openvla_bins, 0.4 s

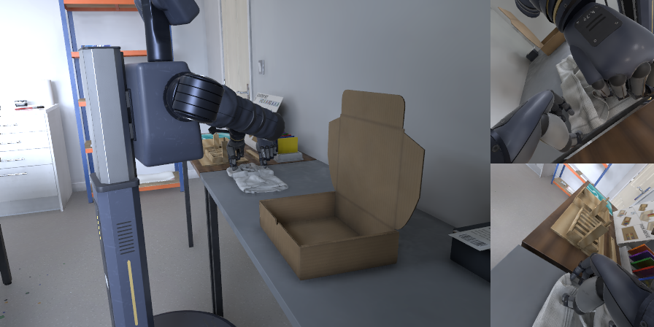R -51 15 1600, 6 98 17, -20 -16 97, 17, tips 15 24 124, 15 69 125, 7 44 75, -10 40 66, -21 39 59. L 78 4 1631, 5 98 20, -21 -19 96, 20, tips 15 -22 124, 15 -72 125, 7 -43 74, -10 -40 66, -22 -39 60. Base. Camera 433, -4 -97 -25

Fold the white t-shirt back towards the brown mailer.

128 129 128 128 128 128 0 130 148 122 131 108 122 128 128 124 128 128 125 128 128 126 127 128 128 128 128 128 0 130 107 122 131 149 122 128 128 126 128 128 126 128 128 126 128 128 128
